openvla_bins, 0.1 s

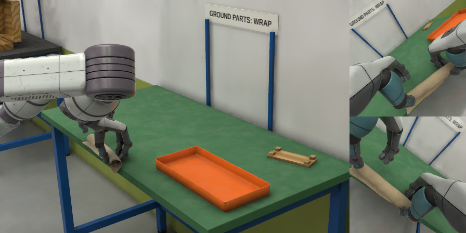R -202 132 1765, 7 93 36, 80 -27 54, 23, tips 27 32 154, 33 77 155, 7 73 154. L -281 33 1879, 8 94 35, -93 19 -30, 54, tips 22 -21 153, 33 -95 154, 9 -95 154. Base. Camera 1536, -4 -94 -34

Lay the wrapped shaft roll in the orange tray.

128 128 128 128 128 128 16 128 128 128 128 128 128 128 128 128 128 128 128 128 128 128 116 128 128 128 128 128 128 128 128 128 128 128 128
